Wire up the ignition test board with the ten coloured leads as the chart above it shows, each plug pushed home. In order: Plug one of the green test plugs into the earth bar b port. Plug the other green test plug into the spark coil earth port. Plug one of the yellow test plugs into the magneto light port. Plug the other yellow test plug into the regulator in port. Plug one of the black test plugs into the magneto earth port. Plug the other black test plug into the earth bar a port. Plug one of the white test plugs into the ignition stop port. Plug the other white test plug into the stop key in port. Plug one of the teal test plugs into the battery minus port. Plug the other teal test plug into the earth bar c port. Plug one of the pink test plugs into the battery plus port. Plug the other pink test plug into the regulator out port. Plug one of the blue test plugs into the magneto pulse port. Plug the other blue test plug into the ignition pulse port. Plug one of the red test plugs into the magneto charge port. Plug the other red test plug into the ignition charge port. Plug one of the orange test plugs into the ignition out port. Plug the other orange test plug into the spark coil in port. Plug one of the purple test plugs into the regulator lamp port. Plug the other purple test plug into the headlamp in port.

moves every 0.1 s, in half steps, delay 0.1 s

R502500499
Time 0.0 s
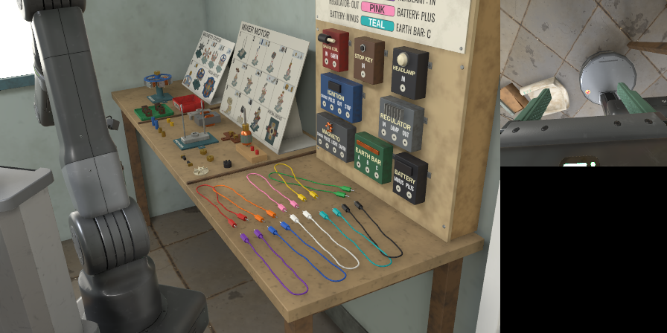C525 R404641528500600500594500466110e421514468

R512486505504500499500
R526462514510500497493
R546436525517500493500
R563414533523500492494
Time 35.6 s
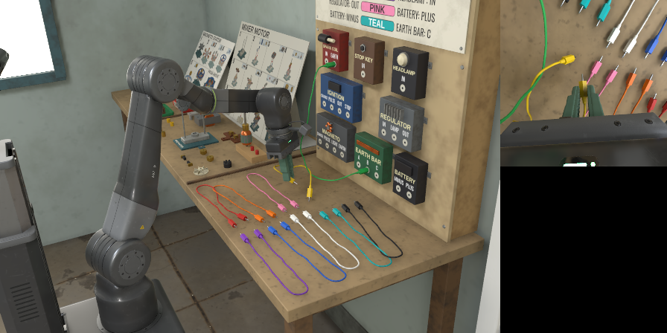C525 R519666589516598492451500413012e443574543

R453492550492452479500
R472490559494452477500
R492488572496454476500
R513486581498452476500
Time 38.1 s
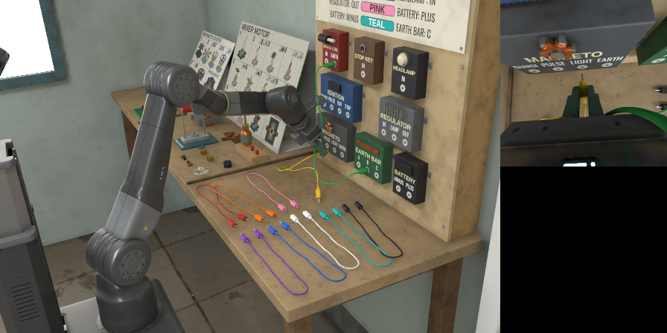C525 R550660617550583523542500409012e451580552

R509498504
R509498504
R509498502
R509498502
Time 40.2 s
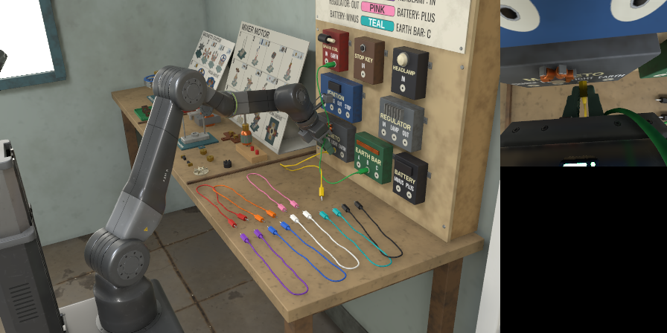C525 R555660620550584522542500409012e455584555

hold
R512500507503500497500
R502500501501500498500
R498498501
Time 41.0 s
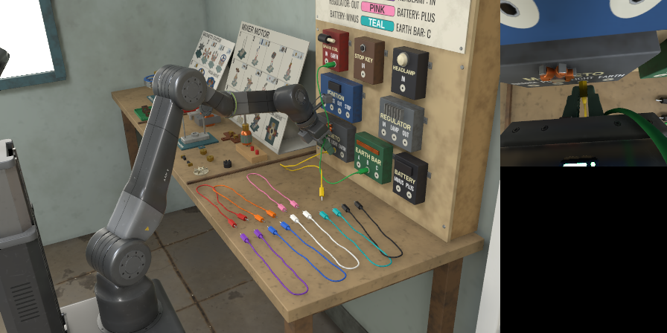C525 R555660620551583523542500409018e455583555

hold
hold
R495496497500500500508
R488488493503500495500
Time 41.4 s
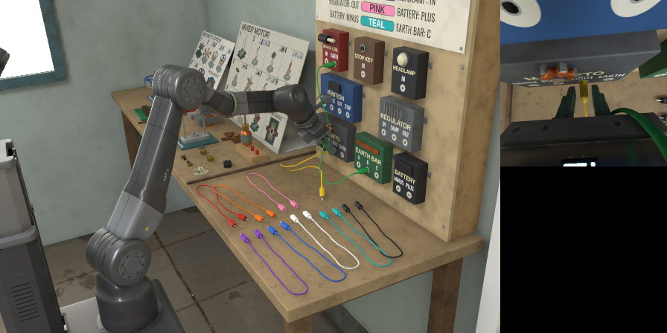C525 R555660620551583523542500409034e454583555

R478476487506500490500
R461460479507500488500
R445450473507500486500
R424446464505500488500
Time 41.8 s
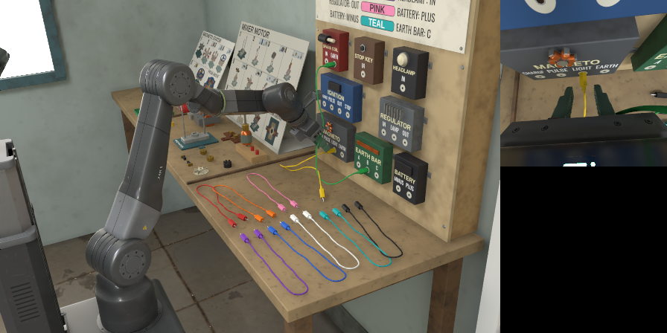C525 R549654617557578526542500409034e448579550

R408448456501500496500
R399458446496506507500
R400474444494514516500
R426496447493530520500
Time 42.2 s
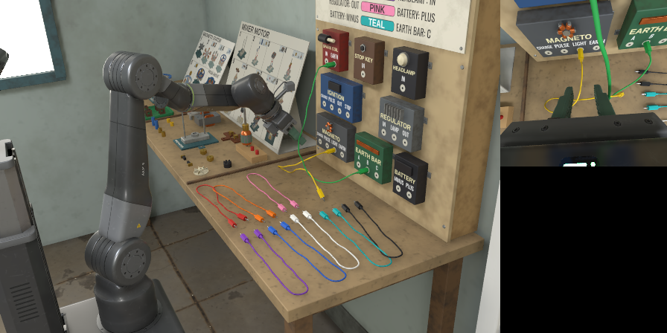C525 R529644607558578524539500408034e432570536

R456514452493542520500
R482526463495548520500
R498530469498552517500
R507534473500552515500
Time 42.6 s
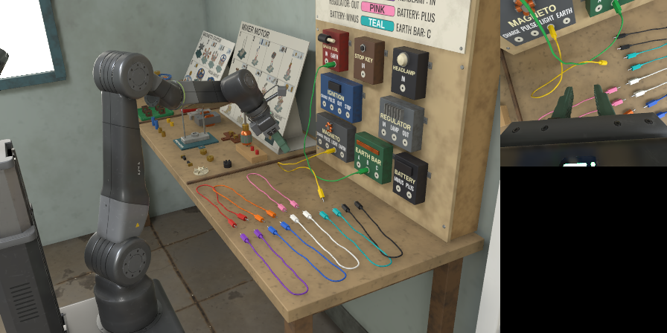C525 R520647597550586504508500400034e428568533

R512534474500550515500
R514532474502550516500
R514532476504550515500
R516530473507550517500
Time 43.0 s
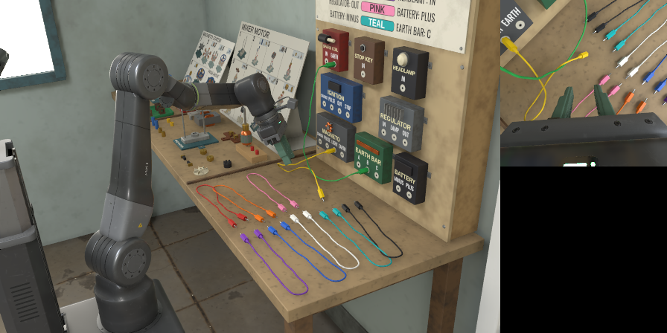C525 R523655592538592488470500405034e435571540

R519528472509548518500
R521526470511546518500
R521524470513546517500
R522518473515540517500
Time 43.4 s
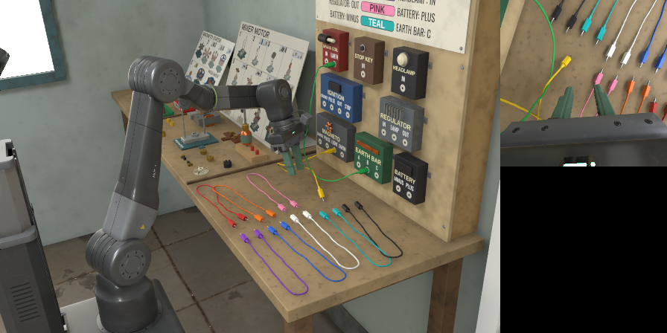C525 R527661586520597484437500422034e444575544

R521512476514532515500
R516508481511524510500
R511504487510516506500
R504502493505508503500
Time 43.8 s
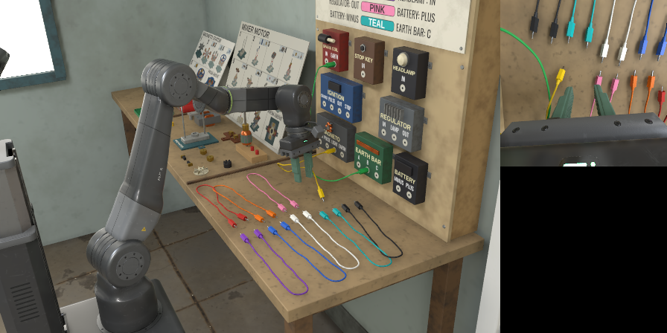C525 R532664582508599490421500438034e450577544

R501500496
R499498498500500500500
hold
R501502498502500501492
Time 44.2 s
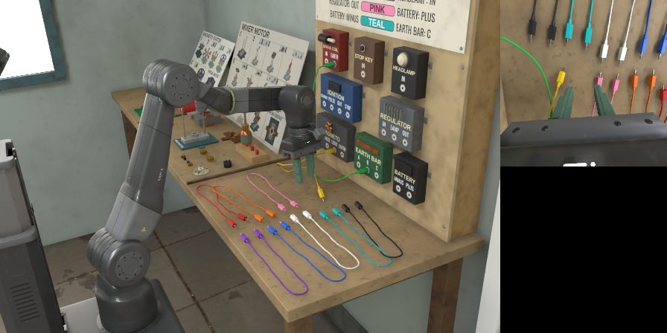C525 R532664581506599492420500440034e451577543

R514516496508496506500
R530532494516494512500
R548536500519494516500
R555528506518494514500
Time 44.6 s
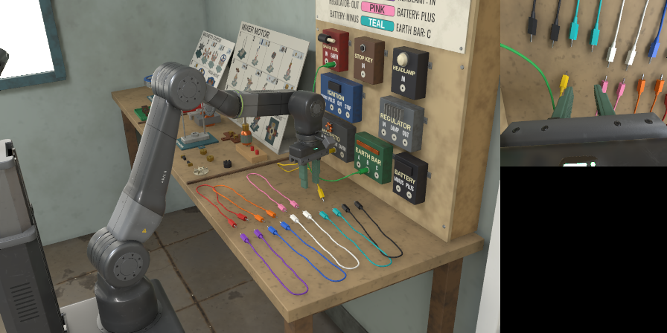C525 R537669580500600500421500438027e456579543

R549516512515496510500
R534504512510498506500
R517498508
hold
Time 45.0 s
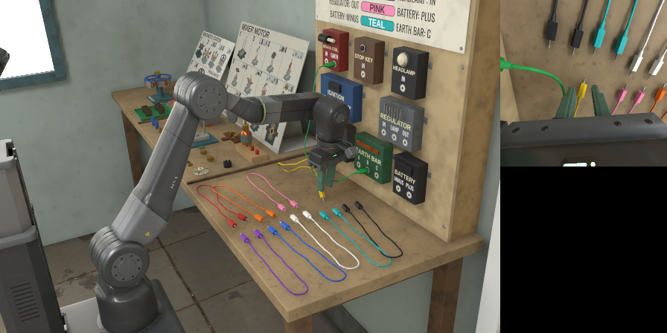C525 R547673583493599509423500436026e467586545

hold
hold
hold
R500502500500502500503
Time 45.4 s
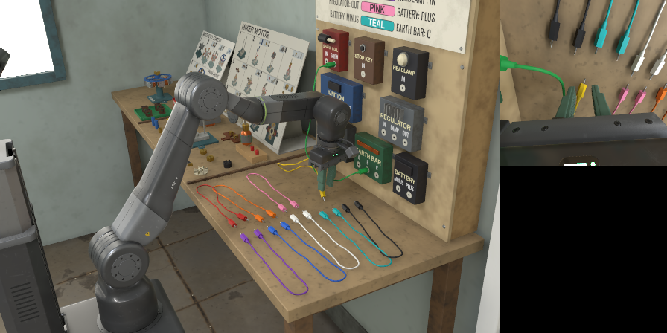C525 R547672583493599509423500436026e468587545

R497516511500508500500
R493528520500512500500
R492530519498512499500
R495524512499508498500
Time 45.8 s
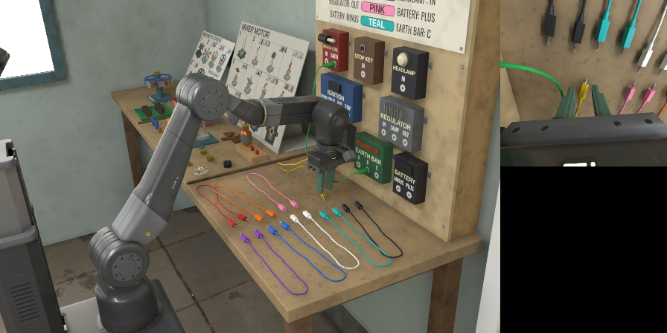C525 R546677586493599509419500441029e469588547

R497512505
R498504501
hold
R498498499500500500471
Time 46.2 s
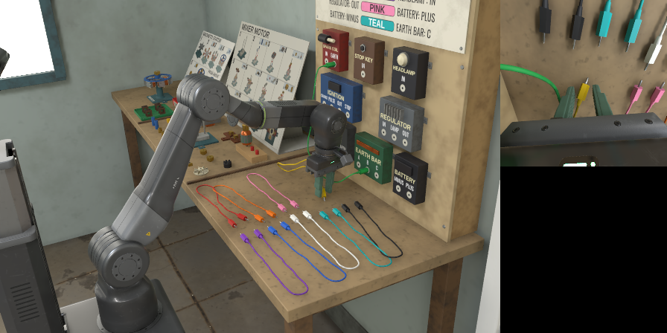C525 R546680587494599509418500443029e469588548

hold
hold
hold
hold
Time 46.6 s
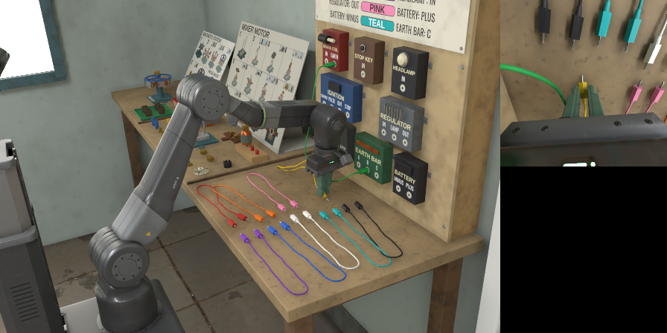C525 R546679587494599509418500443012e469588548

hold
hold
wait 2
R478488487500496500500
R454476475498490501500
